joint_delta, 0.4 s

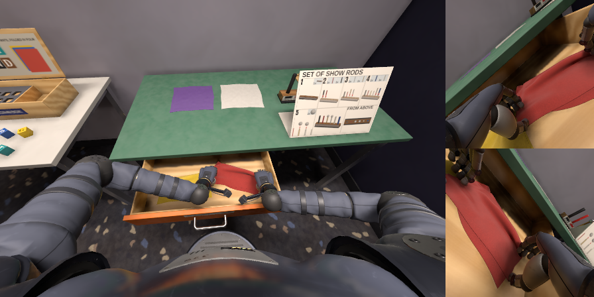R joints 31 49 -89 115 -15 -74 86, 401 -199 686, 16 -19 -97, 99 6 15, 45, tips 15 17 124, 21 77 125, 4 76 125, -13 77 122, -27 78 109. L joints 58 24 -118 103 -6 -69 111, 440 25 685, 19 -7 -98, -96 18 -20, 24, tips 16 -28 124, 21 -66 125, 4 -67 125, -12 -66 122, -28 -68 109. Torso joints 680. Base. Head -3 54. Camera 123 -4 1381, 58 -3 -81, -5 -100 0

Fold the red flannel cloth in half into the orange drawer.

R499500499498497502501502t499498500i500500500m500501500r500500500l500500500 L506499502498523511488506t497504501i500498500m500499500r500497500l500497500 B500500500
